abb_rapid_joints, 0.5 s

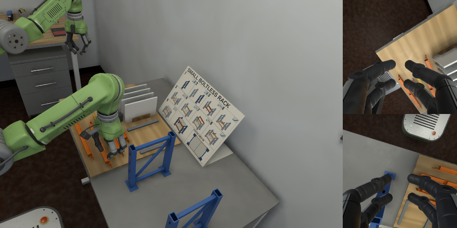R joints -5 -30 82 60 120 147 18, 447 -162 231, -1 0 -100, -31 95 0, 25, tips 18 -21 146, 18 20 146, -18 21 146, -18 -21 146. L joints 26 8 69 39 113 156 -126, 516 414 300, 0 0 -100, 84 -55 0, 14, tips 18 15 147, 18 -15 147, -18 -14 147, -18 15 146. Torso joints 835. Base. Camera 281 -673 872, 47 60 -65, 85 -52 13
T_ROB_R: MoveAbsJ [-5.4,-29.7,82.3,59.6,120.4,147.4,17.9], vmax, fine, tool0;
T_ROB_R: g_MoveTo 25.3;
T_ROB_R: Set_thumb [18.4,-20.8,146.2];
T_ROB_R: Set_index [18.4,20.5,146.2];
T_ROB_R: Set_middle [-18.4,21.2,146.3];
T_ROB_R: Set_ring [-18.4,-21.2,146.2];
T_ROB_L: MoveAbsJ [26.5,7.8,69.4,38.7,113.3,155.9,-126.4], vmax, fine, tool0;
T_ROB_L: g_MoveTo 14.1;
T_ROB_L: Set_thumb [18.4,15.4,146.9];
T_ROB_L: Set_index [18.4,-14.8,146.9];
T_ROB_L: Set_middle [-18.4,-14.4,146.6];
T_ROB_L: Set_ring [-18.4,14.7,146.4];
Set_torso [834.7];
Set_base [0.0,0.0,0.0];

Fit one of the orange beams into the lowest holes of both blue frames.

T_ROB_R: MoveAbsJ [-24.2,-21.3,67.5,59.7,130.1,134.7,17.3], vmax, fine, tool0;
T_ROB_R: g_MoveTo 25.8;
T_ROB_R: Set_thumb [18.4,-20.3,145.7];
T_ROB_R: Set_index [18.4,21.4,146.2];
T_ROB_R: Set_middle [-18.4,21.3,146.2];
T_ROB_R: Set_ring [-18.4,-21.3,146.3];
T_ROB_L: MoveAbsJ [26.5,7.8,69.4,38.6,113.3,156.0,-126.5], vmax, fine, tool0;
T_ROB_L: g_MoveTo 14.3;
T_ROB_L: Set_thumb [18.4,15.3,146.9];
T_ROB_L: Set_index [18.4,-14.6,146.5];
T_ROB_L: Set_middle [-18.4,-14.6,146.3];
T_ROB_L: Set_ring [-18.4,14.4,146.4];
Set_base [-0.1,-0.1,0.0];
